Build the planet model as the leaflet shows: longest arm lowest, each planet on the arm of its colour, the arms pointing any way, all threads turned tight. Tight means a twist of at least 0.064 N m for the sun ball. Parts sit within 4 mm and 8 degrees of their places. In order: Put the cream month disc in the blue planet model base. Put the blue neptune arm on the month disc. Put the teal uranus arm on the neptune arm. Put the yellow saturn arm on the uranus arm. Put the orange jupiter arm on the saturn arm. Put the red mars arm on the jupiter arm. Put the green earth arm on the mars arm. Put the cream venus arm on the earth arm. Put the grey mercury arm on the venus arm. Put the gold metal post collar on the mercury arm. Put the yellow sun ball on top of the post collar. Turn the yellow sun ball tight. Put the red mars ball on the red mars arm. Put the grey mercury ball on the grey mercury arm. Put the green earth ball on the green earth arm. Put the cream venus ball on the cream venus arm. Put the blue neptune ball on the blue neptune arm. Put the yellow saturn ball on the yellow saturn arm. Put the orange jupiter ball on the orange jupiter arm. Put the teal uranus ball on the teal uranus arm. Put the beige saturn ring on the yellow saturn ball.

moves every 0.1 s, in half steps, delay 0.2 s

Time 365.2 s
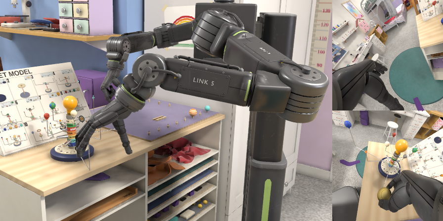C516 R456589590546588489415541467015t513520604i513556605m506538552r491536547l482535543e499537665 L467578444500600500600500503081t513510603i518411604m503410605r489410602l476412586e564543436

R501504502
hold
hold
hold
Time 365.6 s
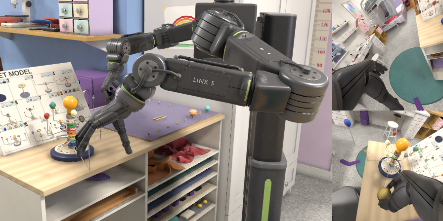C516 R456590590546588489415541467015t513520604i513556605m506538552r491536547l482535543e499537665 L467578444500600500600500503081t513510603i518411604m503410605r489410602l476412586e564543436

hold
hold
hold
hold
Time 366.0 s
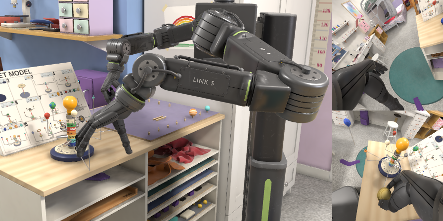C516 R456591590546588489415541467015t513520605i513556605m506538552r491536547l482535543e499537665 L467578444500600500600500503081t513510603i518411604m503410605r489410602l476412586e564543436

hold
Rt500512497i501490498
Rt500504499i500496499
Rt500499500i500501500
Rt500499500
Rt500498500i500502500
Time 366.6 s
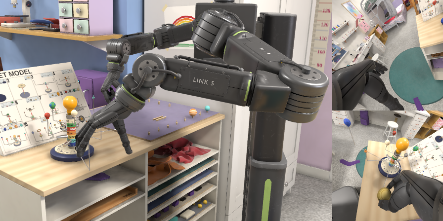C516 R456590590546588489415541467016t513519604i512557605m506538552r491536547l482535543e499537665 L467578444500600500600500503081t513510603i518411604m503410605r489410602l476412586e564543436

Rt500498500i500502500
Rt500495500i500505500m500500501r500500501l500500501
Rt500496500i500505500m500499504r500500503l500500502
Rt500498500i500504500m500498506r500499503l500499502
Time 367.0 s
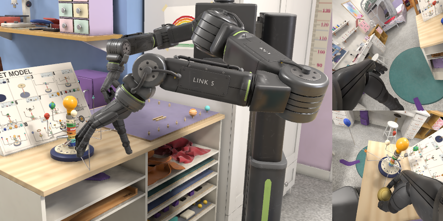C516 R456591590546588489415541467020t513516605i512559605m506538552r491536547l482535543e499537665 L467578444500600500600500503081t513510603i518411604m503410605r489410602l476412586e564543436

Rm500498506r500499505l501498505
R503498500i500502500m500500505l500499503
R503490500t500496500i500506500m499500504r500500503l500500502
R504478502r500500502l500500501
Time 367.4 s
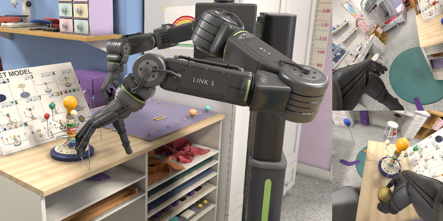C516 R456591590546588489415541467024t513514605i512564605m506536559r491534551l482533546e499537665 L467578444500600500600500503081t513510603i518411604m503410605r489410602l476412586e564543436

R505464506500502500500t500496500l501499502
R507456512498504501500m500500501r500500502e507472512
R514452522497506500500l500500501e519462523
R522452536496506501500r500500501l500500501e534458531
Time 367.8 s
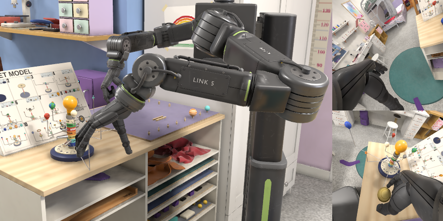C516 R456586591546588489414540468031t513510605i512569605m505536562r491534554l482532549e500535666 L467578444500600500600500503081t513510603i518411604m503410605r489410602l476412586e564543436

R536452556497504500500
R552454574499500498500r500499501
R569462585503496497500
R580472589503494497500
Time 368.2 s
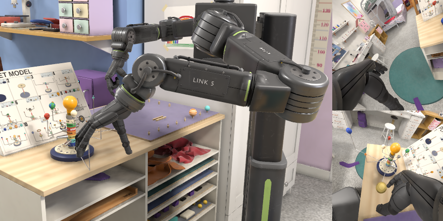C516 R460579597545588486413539469031t513509605i512569605m505536562r491534555l482532550e504530670 L467578444500600500600500503081t513510603i518411604m503410605r489410602l476412586e564543436

R581480584
R573488572502496499500
R558494553
R541498536
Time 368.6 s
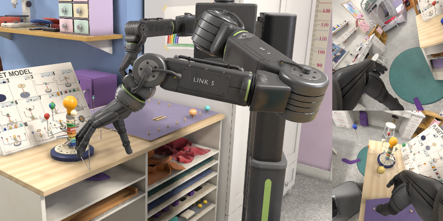C516 R472575610546588488414540468031t513509605i512569605m505536562r491533556l482532550e521526678 L467578444500600500600500503081t513510603i518411604m503410605r489410602l476412586e564543436

R522500520502498499500
R511500509
hold
hold
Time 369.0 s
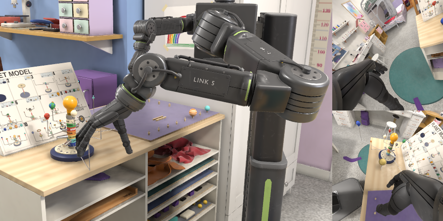C516 R478574616546588489415540467031t513509605i512569605m505536562r491533556l482532550e532524681 L467578444500600500600500503081t513510603i518411604m503410605r489410602l476412586e564543436

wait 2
R499498496500498503500
R494498490500494506500
R485496479501490510500
R476496465499484514500e468524493
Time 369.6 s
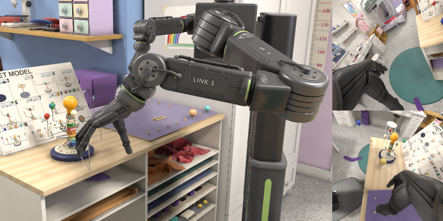C516 R478574616546588490415540467031t513509605i512569605m505536562r491533556l482532550e533524681 L467578444500600500600500503081t513510603i518411604m503410605r489410602l476412586e564543436

R469494450495480519500e458538488
R463490437492478525500e452548483
R458486425488478529500e451564479
R453478416481478534500e449576470
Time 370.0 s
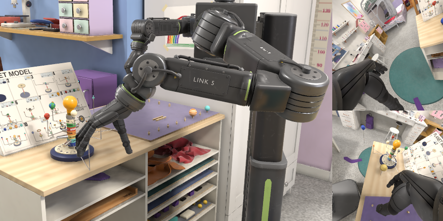C516 R474574610539592493415533459031t513509605i512569605m505536562r491533556l482532550e528527680 L467578444500600500600500503081t513510603i518411604m503410605r489410602l476412586e564543436

R451472411475482539500e457598461
R448464413469490541500e469614453
R445458426462500542500e485632442
R443454448455512540500e509644433
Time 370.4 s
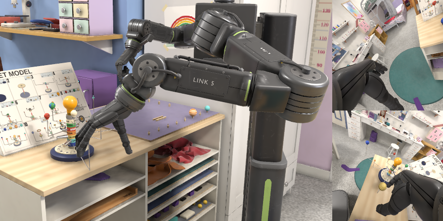C516 R465570597523597487417512446031t513509605i512569605m505536562r491533556l482532550e519538675 L467578444500600500600500503081t513510603i518411604m503410605r489410602l476412586e564543436

R441456482451528538500e534650422
R441468526453544534500e564652412
R445490575457560526500e592646401
R461522627462576517500e619634392
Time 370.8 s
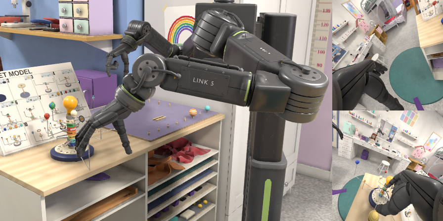C516 R455563588500593464414481453031t513509605i512569605m505536562r491533556l482532550e518560665 L467578444500600500600500503081t513510603i518411604m503410605r489410602l476412586e564543436

R485560672468588506500e642616386
R523598711479598494500e661592383
R571630733489602481500e671564380
R625650742501604467500e675536379
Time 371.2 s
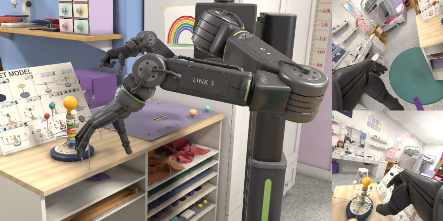C516 R448568612470581450406467503031t513509605i512569605m505536562r491533556l482532550e541586644 L467578444500600500600500503081t513510603i518411604m503410605r489410602l476412586e564543436

R677658735509602458500e672510381
R721650716517596449500e663488386
R752630691522588445500e650470395
R765600659523578444500e632456405
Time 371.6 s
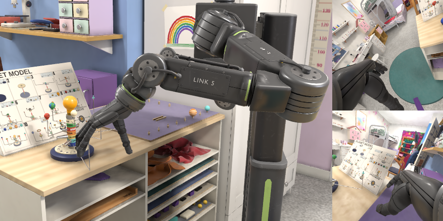C516 R467589646463587467415482549031t513509605i512569605m505536562r491533556l482532550e562591630 L467578444500600500600500503081t513510603i518411604m503410605r489410602l476412586e564543436

R759570627523568444500e611450414
R739544597522556448500e589450428
R703522570519544455500
R655508547514532464500
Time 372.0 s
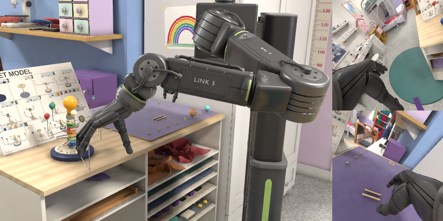C516 R509606672481598490440497580031t513509605i512569605m505536562r491533556l482532550e585585614 L468578444500600500600500503081t513510603i518411604m503410605r489410602l476412586e564543436

R603502529511522475500
R554500515
hold
hold
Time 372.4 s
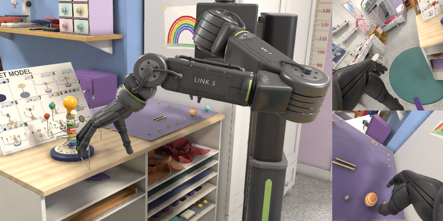C516 R535608680498600499455500589031t513509605i512569605m505536562r491533556l482532550e595578605 L468578444500600500600500503081t513510603i518411604m503410605r489410602l476412586e564543436

hold
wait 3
R496502501
R494502502
hold
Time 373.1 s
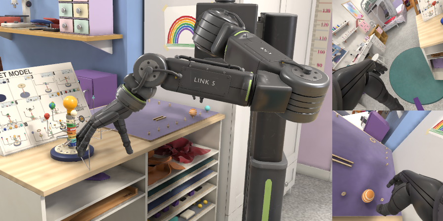C516 R536608680500600500456500590031t513509605i512569605m505536562r491533556l482532550e596577605 L468578444500600500600500503081t513510603i518411604m503410605r489410602l476412586e564543436

hold
hold
hold
R501512504e504496502
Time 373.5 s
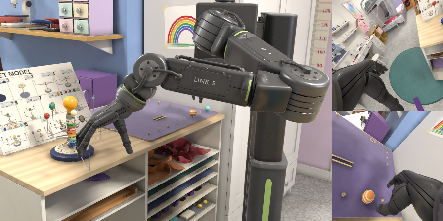C516 R535608680500600500456500590031t513509605i512569605m505536562r491533556l482532550e595578605 L468578444500600500600500503081t513510603i518411604m503410605r489410602l476412586e564543436

R502522506e510490502
R503528503e513488503
R500526500e513488503
R499518498
hold
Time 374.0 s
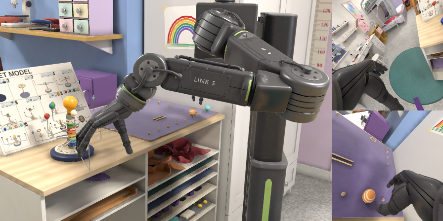C516 R536610681500600500456500590031t513509605i512569605m505536562r491533556l482532550e596577605 L468578444500600500600500503081t513510603i518411604m503410605r489410602l476412586e564543436

hold
hold
hold
R495510497
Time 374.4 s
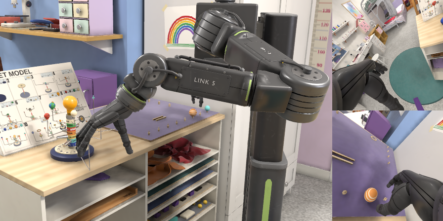C516 R536613680500600500456500590031t513509605i512569605m505536562r491533556l482532550e597576605 L468578444500600500600500503081t513510603i518411604m503410605r489410602l476412586e564543436

R488518495
R481528490
R477534488
R480536488
R485536492t500503500i500497500
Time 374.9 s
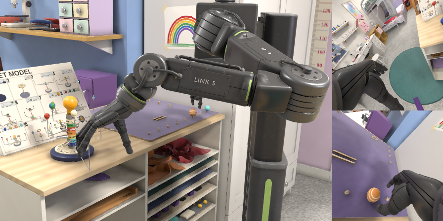C516 R534615679500600500456500590031t513509605i512569605m505536562r491533556l482532550e596577604 L468578444500600500600500503081t513510603i518411604m503410605r489410602l476412586e564543436

R489530496t500505500i500495500e493506498
R493524498i500495500e502498506
R497516500t500504500i500495500
Rt500504500i500495500
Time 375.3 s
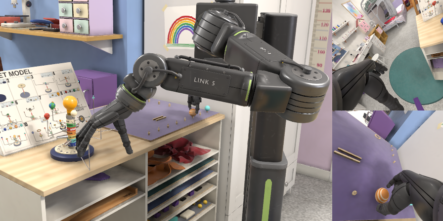C516 R531621678500600500456500590028t513511605i512567605m505536562r491533556l482532550e593579603 L468578444500600500600500503081t513510603i518411604m503410605r489410602l476412586e564543436

Rt500504500i500495500
Rt500504500i500495500
R498500501t500505500i500495500
Rt500503499i500496499r500500499
